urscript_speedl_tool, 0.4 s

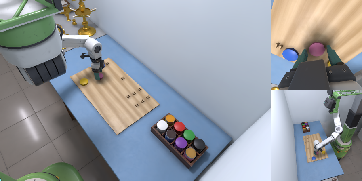R -222 899 858, 0 100 0, -7 0 -100, 68. Base. Camera 935, 2 78 63, 100 -3 0

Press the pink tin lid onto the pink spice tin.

speedl(in_tool([-0.001, 0.000, 0.026, -0.01, 0.00, 0.00]), a=5)
rq_move(133)
set_base([0.000, 0.000, 0.000])
